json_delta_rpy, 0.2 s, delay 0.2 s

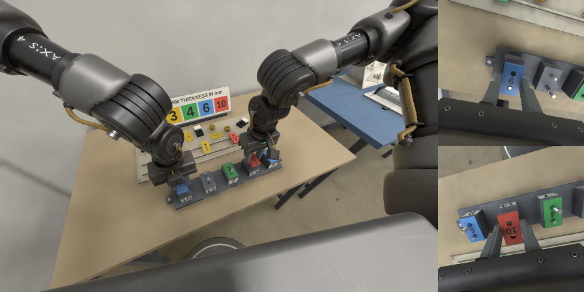R 394 -180 943, 0 0 -100, -21 98 0, 33. L 340 69 941, 1 0 -100, 21 -98 0, 33. Base. Head -10 50. Camera 126 -14 1363, 63 -11 -77, -17 -99 0

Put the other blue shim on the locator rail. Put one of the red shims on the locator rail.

{"right": {"position": {"x": 0.0, "y": 0.0, "z": -4.3}, "grip": 0.00}, "left": {"position": {"x": 0.1, "y": -0.1, "z": -4.7}, "grip": 0.01}}
